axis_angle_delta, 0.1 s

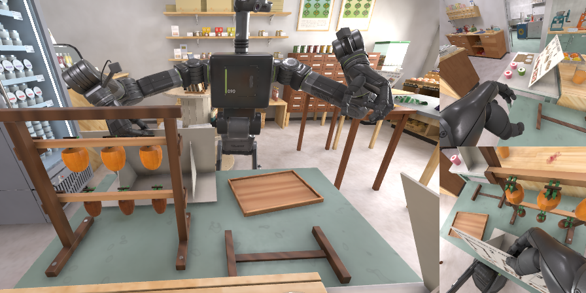R 485 -295 258, -64 48 -60, 76 24 -61, 0, tips 16 39 124, 22 51 125, 5 51 125, -12 50 122, -27 48 109. L 521 303 342, 36 -35 -86, -71 -71 0, 51, tips 15 -14 125, 24 -80 125, 6 -80 126, -10 -40 66, -21 -39 59. Base. Camera 1063 -20 491, -90 -7 -43, -8 100 -1

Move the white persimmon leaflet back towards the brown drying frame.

right position: 0.1 0.0 -0.5; rotation: -0.39 0.88 -0.27 0.2; thumb: 0.4 3.7 -2.2; index: -0.3 -2.3 -1.2; middle: 0.0 -0.5 -0.2; ring: 0.0 -0.6 -0.2; little: 0.1 0.0 0.0
left position: 0.0 0.0 0.0; gripper: 5.1; thumb: 0.0 0.0 0.0; index: 0.0 0.0 0.0; ring: 0.0 0.0 0.0; little: 0.0 0.0 0.0
base: 0.0 0.0 0.0
